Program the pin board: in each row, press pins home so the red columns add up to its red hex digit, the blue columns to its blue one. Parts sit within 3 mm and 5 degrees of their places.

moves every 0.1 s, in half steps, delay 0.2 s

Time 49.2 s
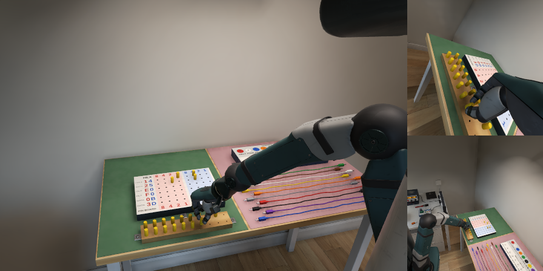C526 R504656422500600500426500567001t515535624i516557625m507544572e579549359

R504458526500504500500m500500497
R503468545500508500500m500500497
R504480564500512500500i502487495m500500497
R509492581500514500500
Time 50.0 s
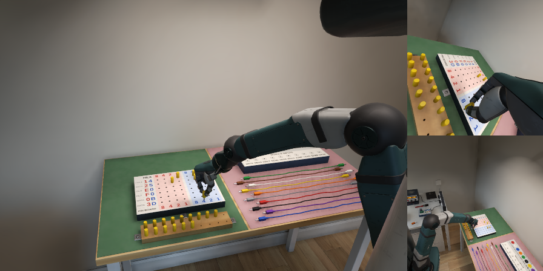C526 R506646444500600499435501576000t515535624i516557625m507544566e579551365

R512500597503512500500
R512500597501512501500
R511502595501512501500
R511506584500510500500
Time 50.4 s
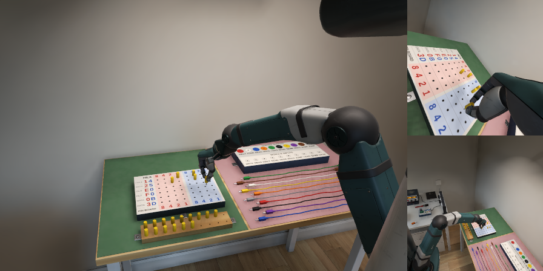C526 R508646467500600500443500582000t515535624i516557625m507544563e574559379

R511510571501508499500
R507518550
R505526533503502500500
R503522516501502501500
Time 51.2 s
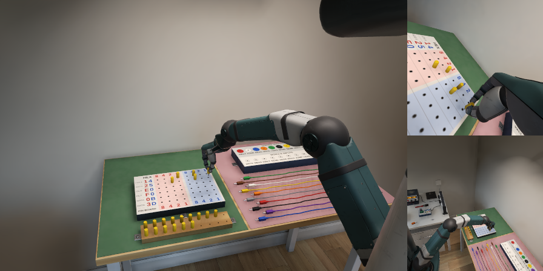C526 R510652485500600500449500586000t515535624i516557625m507544563e570569391

R501498499
hold
R500504500
R499508501
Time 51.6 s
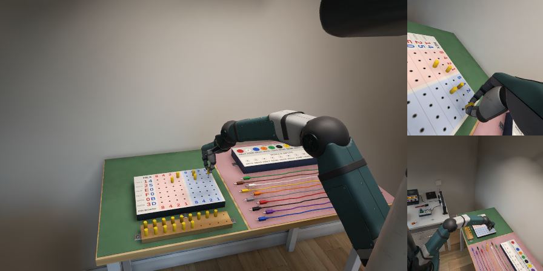C526 R510653485500600500449500586000t515535624i516557625m507544563e570569391

R499512501
R500516500
R501518499
R503518497
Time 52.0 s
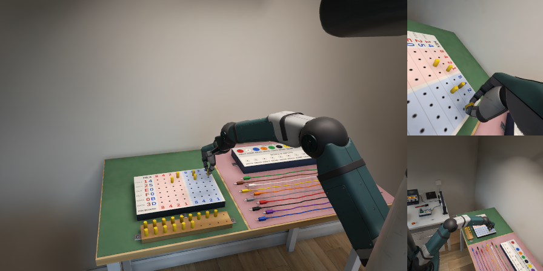C526 R510655485500600500449500586000t515535624i516557625m507544563e570569392

hold
R500508500
hold
hold
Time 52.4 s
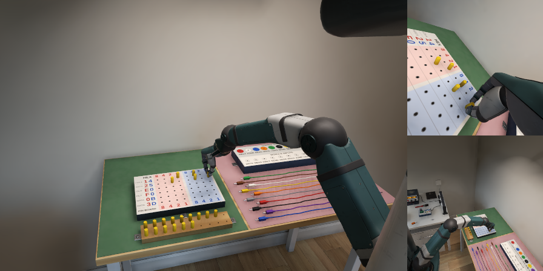C526 R510656485500600500449500586000t515535624i516556625m507544563e570570392

R501502499t501506498i501494498
R501500499t500499500i500499500
R501496499t500498500i500502500
R501492499t500496500i499504500
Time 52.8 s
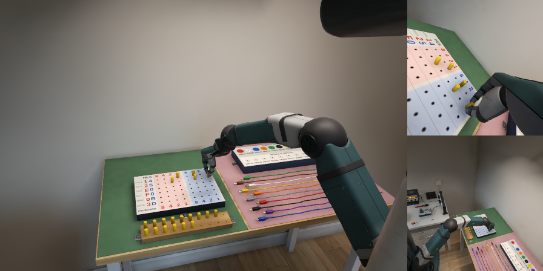C526 R510656485500600500449500586001t515534624i516557625m507544563e570570392

R502486496t500496500i499504500
R505478493i500503500
R511480488m500500501
R515486484i500502500m500500502
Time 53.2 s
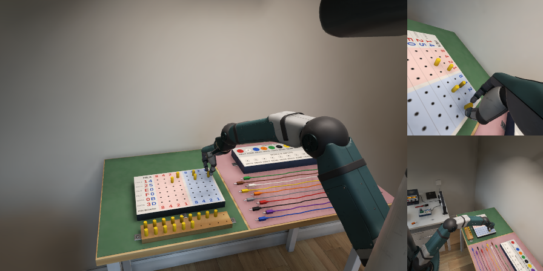C526 R511653484500600500449500586008t514530624i515562625m507544563e571568391

R513496488m500499507
R507508493i500502500m499500505
R503522497m499500503
R501528499m500500502
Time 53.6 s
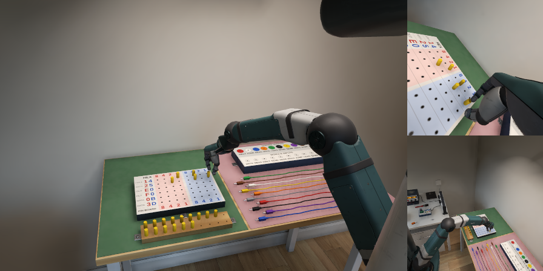C526 R513652481500600500449500586009t515530624i516564625m507543569e572565388

R503538497i499502501m500500502
R503546497i499503501m500500502
R504546496494500497500i499504502m500500502
Ri499505502m500500502
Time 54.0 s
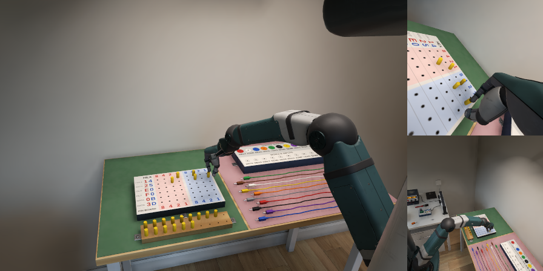C526 R513654482499600502449497586008t515529624i516562624m506543570e572566389

Ri499506502m500500502
Ri499507502m500500502
R506534497i499507503
R504516499i499508503
R503498497
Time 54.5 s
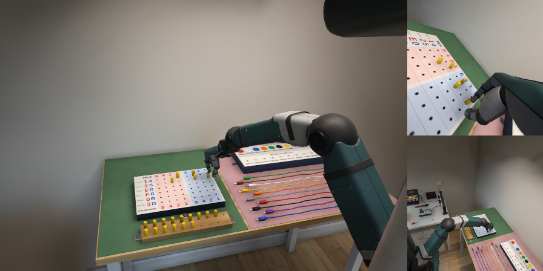C526 R513654481498600503449497586008t515529624i516562624m507543573e572566389

R501486489i499507502
R494476476499496499500
R489476456500494500500i500498499
R485486438499492499500i500496498
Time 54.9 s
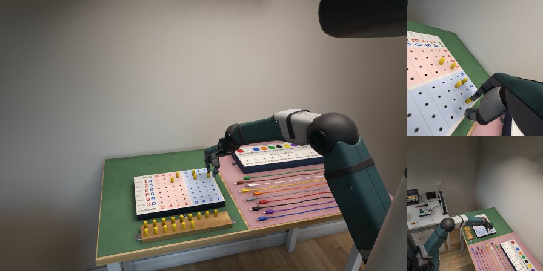C526 R513651478500600501448499586012t515529624i515570627m507543574e573564386

R480494424499490499500i500496498
R476498411500488500500
R475498407500486500500
R475498407499486499500
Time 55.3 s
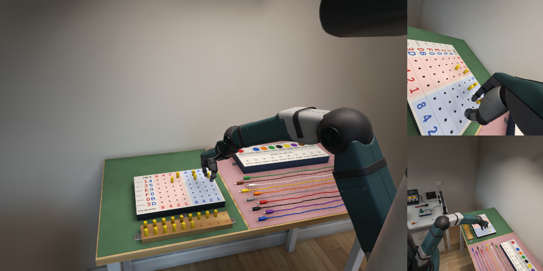C526 R509650462500600501442499581010t515529624i515565625m507543574e574557377

R473500405499484499500
R473500405500484500500
R472500407499484501500
R473502408497484500500
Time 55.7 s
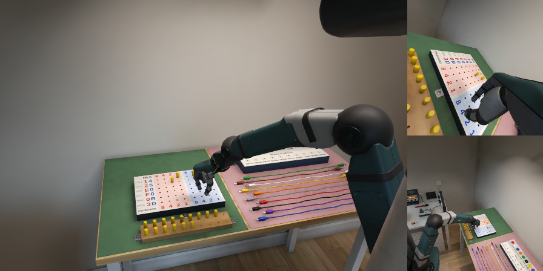C526 R503649442500600501432499574010t515529624i515565625m507543574e577552367

R476508417499484499500
R479516430500486500500
R483530448499492501500
R489538467499494501500
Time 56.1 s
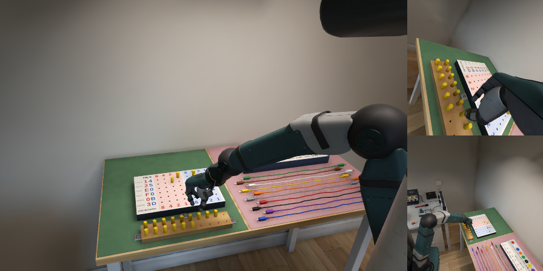C526 R499651425500600501424500565010t515529624i515565625m507543574e578550360

R494536481
R498526491
R499516499
R499508501
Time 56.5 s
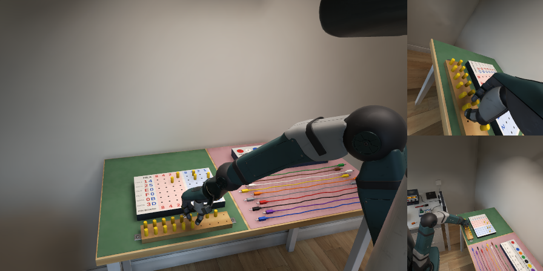C526 R497658420500600500423500563010t515529624i515565625m507543574e575551361

hold
R500500500
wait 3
R500502500t500504500i500497500
R500504500
R500504500i500497500
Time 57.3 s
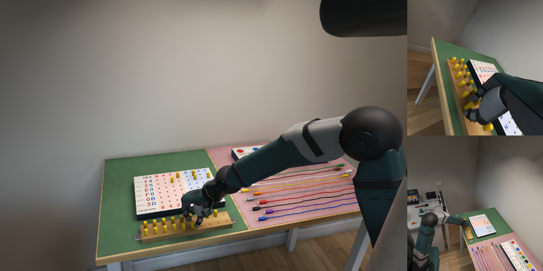C526 R497660420500600500423500564010t515529624i515565625m507543574e574551361

Rt500504500i500497500
Ri500497500
R501496499t500504500i500496500
R501490499t500504500i500496500
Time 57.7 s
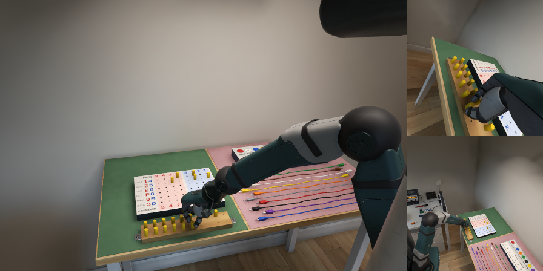C526 R497660420500600500423500563004t515533624i515561625m507543574e574551362

R500482500t501502499i501498499
R500470500t501508497i501493497m500500498
R500460503t502513495i502488495m500500497
R494456511i502488496m500500497
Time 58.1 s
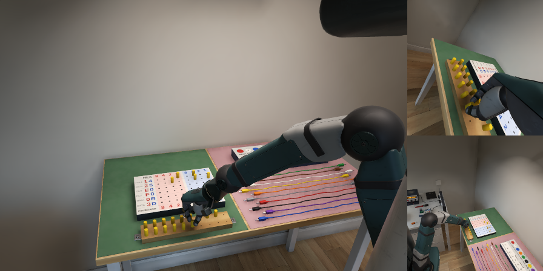C526 R497657420500600500423500563001t515535624i516559625m507543574e576550360

R485460522499502499500i502488496m500500497
R471470540t501512496m500500497
R461480555500504500500m500500497
R450490570m500500497
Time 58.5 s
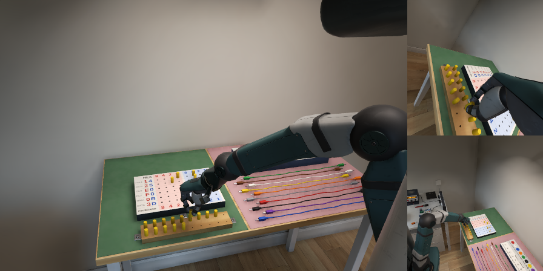C526 R495649422500600500423500564000t515537624i516559625m507544571e577550359

R444498578500504500500
R439500582500504500500m500500497
R439500582501504501500
R442500582501504501500m500500497
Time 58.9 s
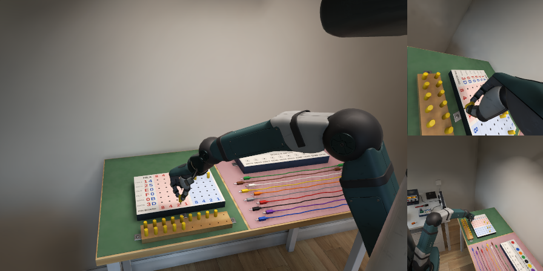C526 R483646439501600499425501566000t515537624i516559625m507544567e565559371

R444502581501504501500
R447506572
R456510559501502501500m500501499
R470518544
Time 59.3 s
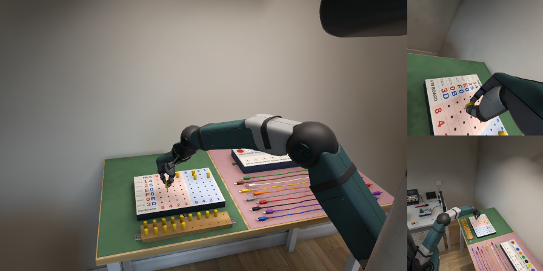C526 R470647457501600499427501568000t515537624i516559625m507544564e555572383

R480526529
R491524514
R498514504
R503506500501500501500
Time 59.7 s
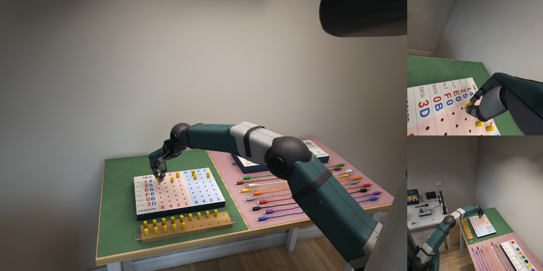C526 R464651465501600499428501569000t515537624i516559625m507545563e550581388

hold
R500500500
hold
hold
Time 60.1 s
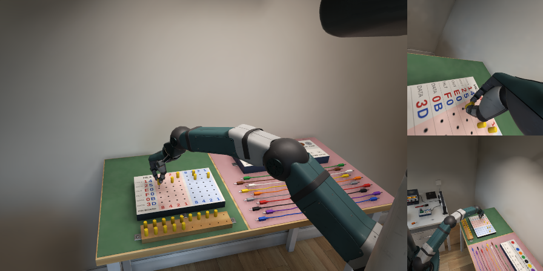C526 R464653465500600500428500569000t515537624i516559625m507545563e550581388

R500504500
R499510501
R500514500
R500514497
R502516496
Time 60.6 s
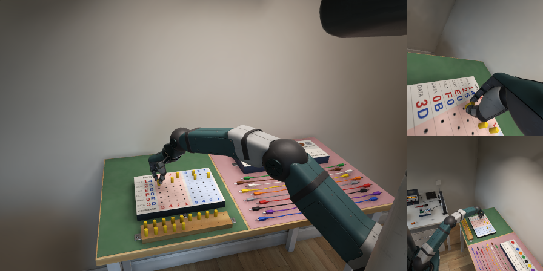C526 R464655465500600500428500569000t515537624i516559625m507545563e550582389

R503520497
hold
R501508499
R501506499
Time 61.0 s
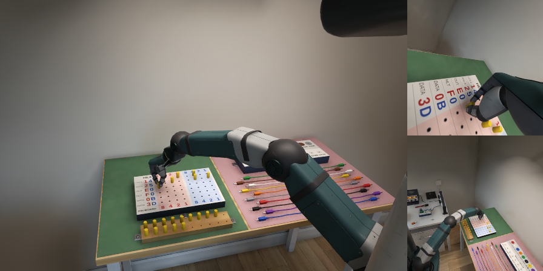C526 R464657465500600501428499569000t515537624i516559625m507545563e550582389

hold
hold
R500504500t501506498i501494498
R501500499t499500500i500499500
R501496499t500498500i500502500
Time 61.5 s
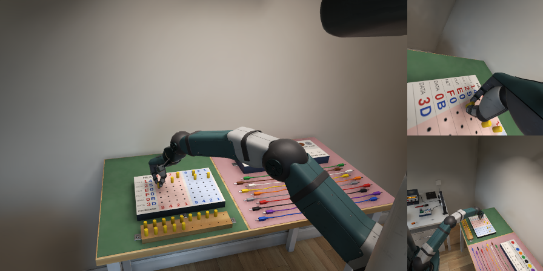C526 R464656465500600500428499569000t515537624i516559625m507545563e550582389

R501494499t500496500i500504500
R503486497
R506478495
R513478494
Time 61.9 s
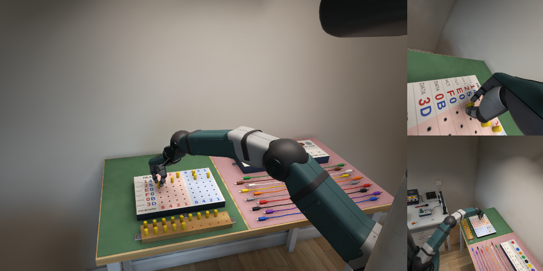C526 R464656465500600500428500569004t515534624i516562625m507545563e550582388

R519486491t500497500m500499505
R515498492i499501500m500498507
R509508495m500499504
R504520499m499500506
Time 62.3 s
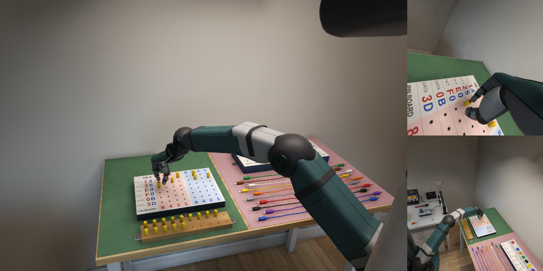C526 R467652463500600500428500569007t515531624i516563625m507544565e552578387

R503528500t500499501
R501538499m500501505
R501544499i500503501
R504544499i500504502m500500501
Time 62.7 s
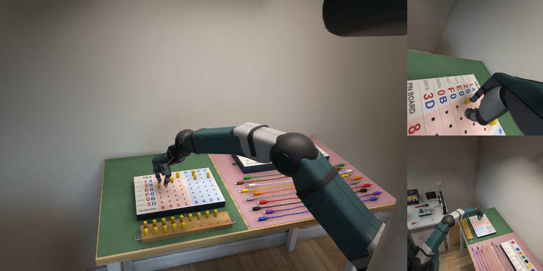C526 R468653463499600502428498569008t514529624i515562624m506543572e552577386

Ri499505503
Ri499505503
Ri499506503
R504534499495500494500i499507502
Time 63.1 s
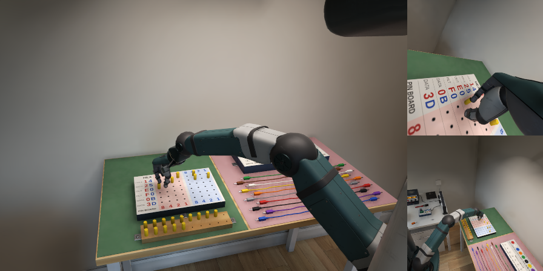C526 R467654463498600503428497569008t514529625i516561625m506543574e552577386

R504518499i499508502
R503500497i499508502
R508486490
R511476479i499506501
R520474463500498500500i500498499
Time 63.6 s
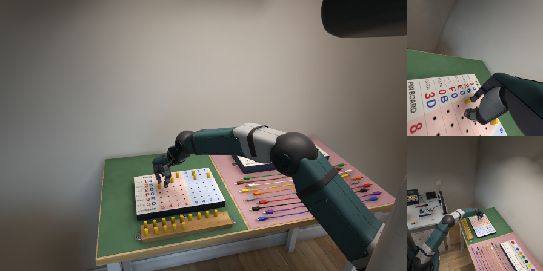C526 R468654462499600501428499569010t514529625i515564626m506543574e553577386

R528486448500496500500i501496499
R536494432499496499500m500500501
R538498423499494499500i500498499
R539498418500494500500
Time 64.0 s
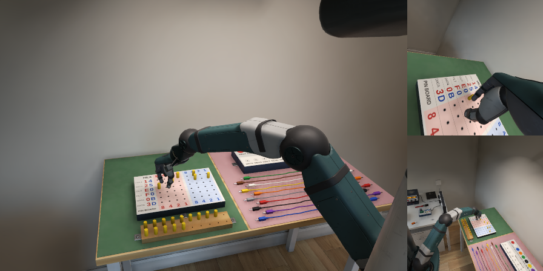C526 R473650453500600501427499568011t514529625i515566626m506543574e559566378

R541500420500494500500
R539500418499494499500
R538502420499494499500
R535508428499494499500
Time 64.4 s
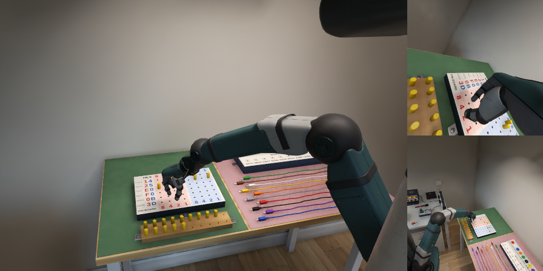C526 R482649435499600501423499564010t514529625i515565625m506543574e568556367

R528516442499494499500
R519530458499496499500
R511538471
R505536485499498499500
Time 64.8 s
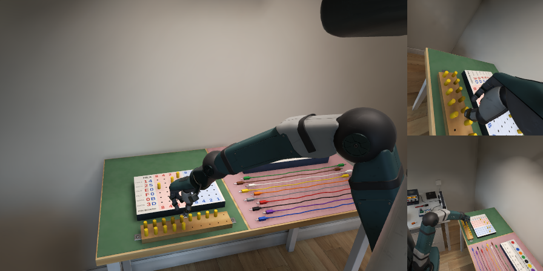C526 R489652421500600501421499561010t514529625i515565625m506543574e573552361

R502528496
R500516500500500500500
R500506500
R500502500
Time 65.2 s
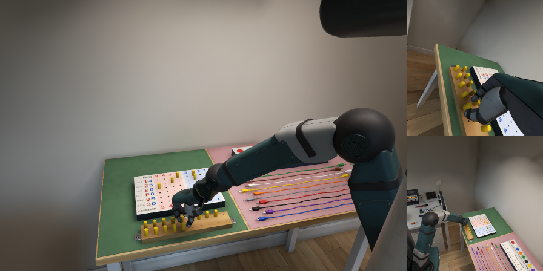C526 R490659418500600500420500560010t514529625i515565625m506543574e571553362

hold
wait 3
R500502500t500506499i500496500
R500504500
Ri500496500
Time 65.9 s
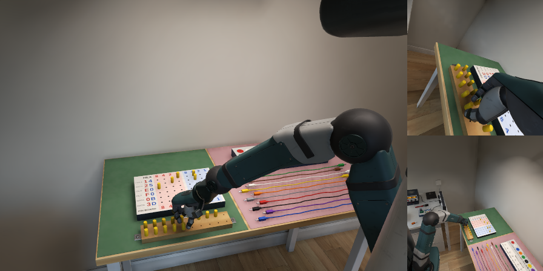C526 R490660418500600500420500560010t514529625i515565625m506543574e571553362

Rt501504500i501495500
hold
R500498500t500501500i500499500
R500492500t500503498i500496498m500500499
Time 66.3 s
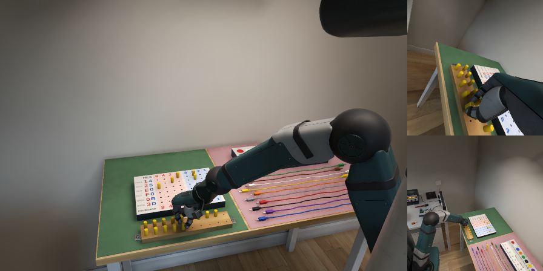C526 R490660418500600500420500560002t515535624i516560625m506543574e571553362

R500482500t501509497i501490497m500500497
R500470500t501513495i502486495
R500460500i502488496m500500497
R497458511t501513496i502488496m500500497
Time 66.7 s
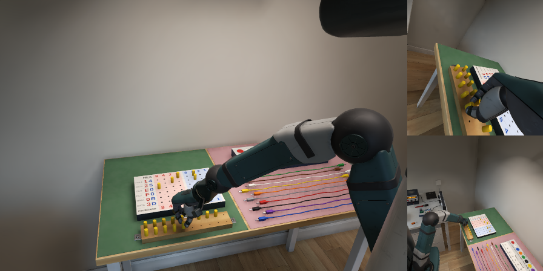C526 R490657418500600500420500560000t515536624i516558625m506543573e572552361

R490458525500502500500m500500497
R482468543500506500500m500500497
R477480558500506500500i502487495m500500497
R471490575500508500500
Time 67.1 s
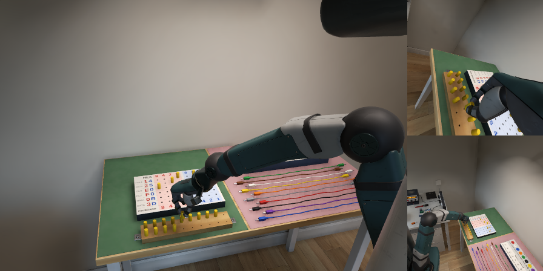C526 R488648422500600500421500561000t515536624i516558625m506544569e573552361

R466496585500508500500m500500497
R464500589500508500500
R466502590501508501500m500500497
R466500590501508501500
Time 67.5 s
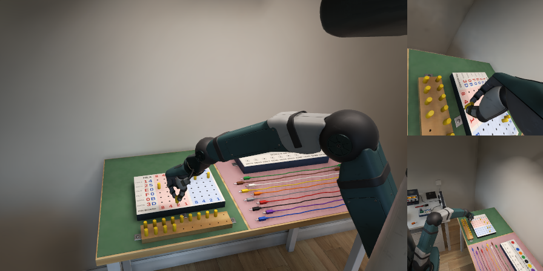C526 R482646439501600499425501566000t515536624i516558625m507544566e565559371

R467500586501506501500
R471506578501506501500m500501498
R476512565
R484520547501502501500
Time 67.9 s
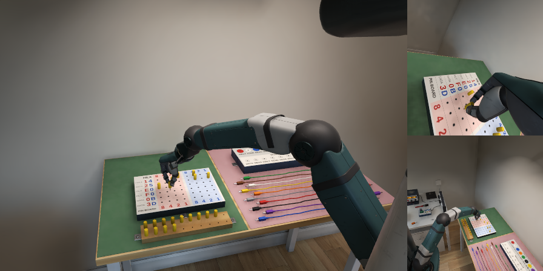C526 R474647458500600500428501570000t515536624i516558625m507544564e557570383

R490526531501502501500
R495522515
R498514504
hold
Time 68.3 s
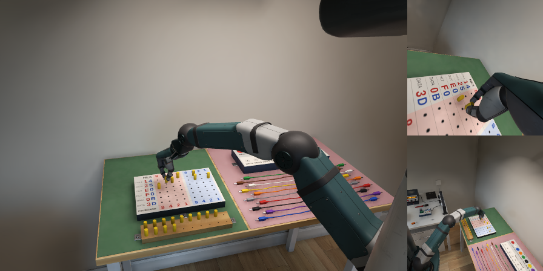C526 R470651467500600500430500571000t515536624i516558625m507545562e553578388

hold
hold
R501506501
R500510503
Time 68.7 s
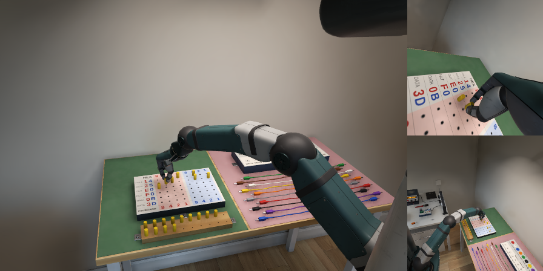C526 R470652467500600500430500571000t515536624i516558625m507545562e553578388

R500514503
R501516499
R503518497
R503520497
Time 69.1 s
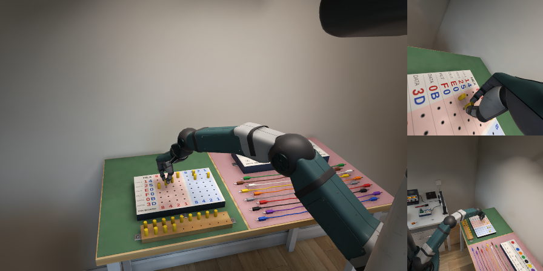C526 R470655467500600500430500571000t515536624i516557625m507545562e553579388

hold
R501508499
hold
hold
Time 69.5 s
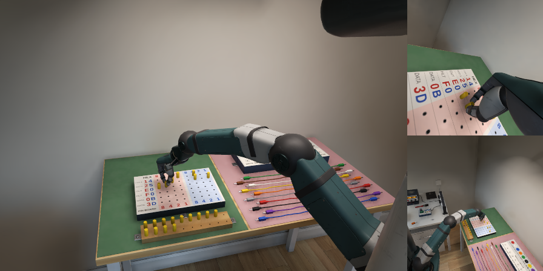C526 R471656467500600501430499571000t515536624i516557625m507545562e553579389

R501504499t501507498i501494498
R501500499t500499500i500499500
R501496499t500498500i500502500
R501494499t500496500i500504500
R503486497t500496500
R506478495
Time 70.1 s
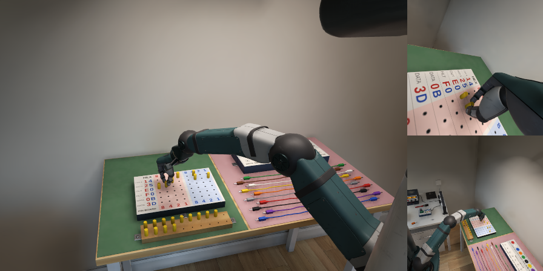C526 R471656467500600500430500571003t515534624i516560625m507545562e553578388

R513478491m500500501
R519488488t500499500i499502500m500500502
R515498489t500498500m500499507
R509508495m500499505
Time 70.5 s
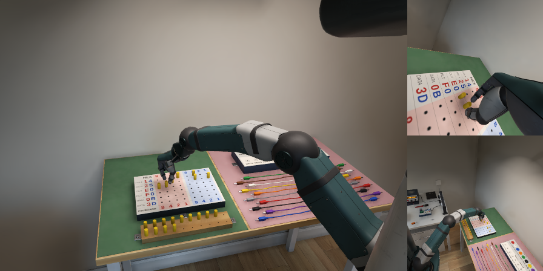C526 R473652465500600500430500571008t515531624i516563625m507545563e555574386

R503518497m500499507
R501528499m499500505
R501538499m499500505
R503544500i500501501m500500502
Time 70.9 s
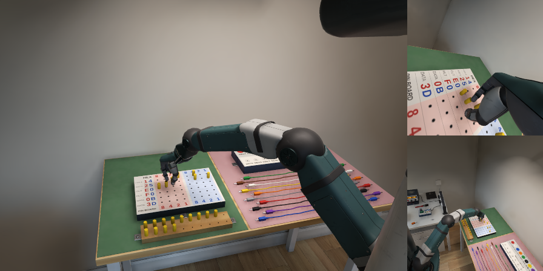C526 R474653464500600501430499571009t514529624i515564625m507543569e556573386

R506538497i500502501m500500502
hold
R504538499495500494500i500503501
hold
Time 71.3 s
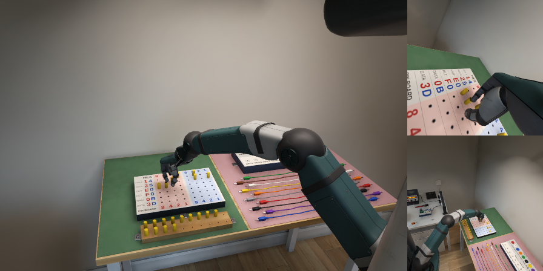C526 R474654465498600503430496571009t514529624i515563625m506543573e556574386

hold
R504518496i499504502
R504498496
R505486487i499503502
R505474476497498497500
